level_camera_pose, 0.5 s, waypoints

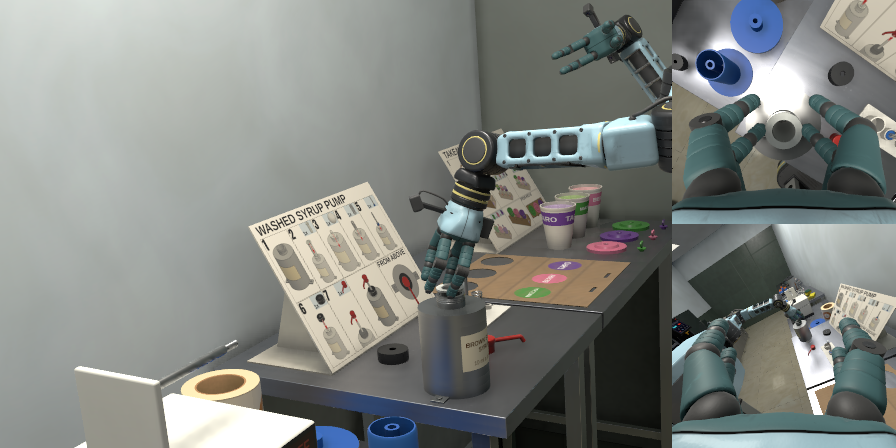R 527 83 1900, -61 7 -79, -69 44 57, 112, tips 19 -66 131, 19 66 131, -19 66 131, -19 -66 131. L 130 408 1359, -39 92 0, 1 0 100, 50, tips 19 33 131, 19 -32 131, -19 -28 131, -19 28 131. Base. Camera 1389, -2 21 98, 100 9 0
R632521725439507421431544557112t500500500i500500500m500500500r500500500 L532602590461592500501500600050t500500500i500500500m500500500r500500500 B500500500

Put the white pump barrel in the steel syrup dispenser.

L534596613473595483448500585053t500502500i500498500m500495501r500507500
